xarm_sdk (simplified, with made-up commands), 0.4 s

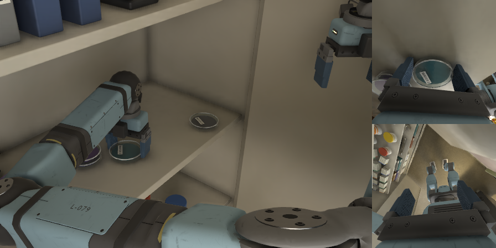R 430 46 304, 0 0 -100, 0 -100 0, 94. L 641 469 17, 1 0 -100, -43 -90 0, 84. Camera -165 418 587, 84 -10 -53, -10 -99 3
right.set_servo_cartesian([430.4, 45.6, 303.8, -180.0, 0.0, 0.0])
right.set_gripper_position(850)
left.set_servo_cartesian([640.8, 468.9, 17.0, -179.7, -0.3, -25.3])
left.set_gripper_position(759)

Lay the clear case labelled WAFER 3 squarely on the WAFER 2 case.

right.set_servo_cartesian([430.2, 45.5, 303.9, -180.0, 0.0, 0.0])
left.set_servo_cartesian([635.7, 492.6, 57.8, -179.7, -0.3, -25.3])
left.set_gripper_position(714)
